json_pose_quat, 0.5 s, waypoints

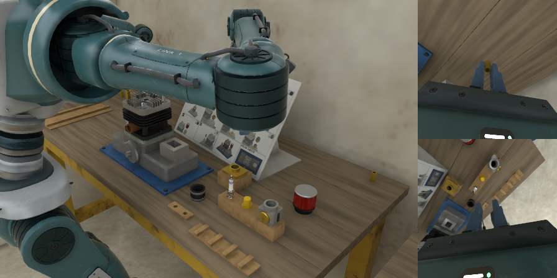R 322 -331 263, 1 0 -100, -60 -80 0, 22. L 548 355 106, 2 0 -100, 83 56 1, 13. Base. Camera -237 -821 619, 61 65 -46, 73 -69 0
{"right": {"position": [0.322, -0.331, 0.263], "rotation": [0.000, -0.949, 0.316, -0.005], "gripper": 0.022}, "left": {"position": [0.548, 0.355, 0.106], "rotation": [0.008, 0.470, 0.883, 0.004], "gripper": 0.013}, "base": [0.000, 0.000, 0.000]}

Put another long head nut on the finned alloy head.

{"left": {"position": [0.495, 0.252, 0.180], "rotation": [0.003, 0.166, 0.986, 0.003], "gripper": 0.000}}
